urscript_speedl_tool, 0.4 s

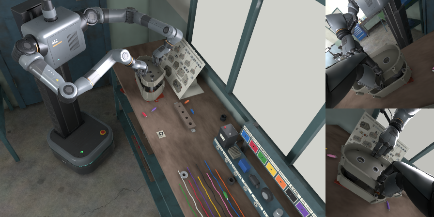R -82 1132 1281, 4 100 5, 94 -5 34, 0, tips 17 40 123, 24 55 125, 6 55 124, -14 43 56. L 18 1131 1396, -4 100 0, 85 3 53, 0, tips 17 -38 123, 24 -53 126, 6 -54 125, -14 -43 56. Base. Camera 1303, 4 75 66, 100 -5 0

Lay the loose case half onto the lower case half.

speedl(in_tool([0.000, -0.003, 0.024, 0.00, 0.00, 0.00]), a=5) # right
rq_move(255) # right
set_thumb([0.000, 0.000, 0.000]) # right
set_index([0.000, -0.001, -0.002]) # right
set_middle([0.000, 0.000, 0.000]) # right
set_ring([0.000, 0.000, 0.000]) # right
speedl(in_tool([-0.001, 0.002, 0.024, 0.00, 0.00, 0.00]), a=5) # left
rq_move(255) # left
set_thumb([0.000, 0.000, 0.000]) # left
set_index([0.000, 0.000, 0.000]) # left
set_middle([0.000, 0.000, 0.000]) # left
set_ring([0.000, 0.000, 0.000]) # left
set_base([0.000, 0.000, 0.000])
